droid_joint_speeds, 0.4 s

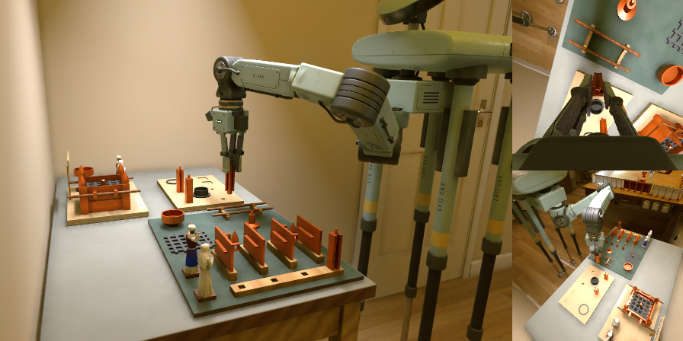R joints -44 112 75 113 64 95 -7, 622 -123 129, 0 1 -100, 91 41 0, 17. Torso joints 592. Base. Camera 1008 834 383, -42 -87 -25, -90 43 3

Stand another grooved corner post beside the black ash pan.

[0.75, -0.04, 0.22, -0.29, 0.12, -0.05, 0.32, 0.93, 0.000, 0.000, 0.000, 0.000]
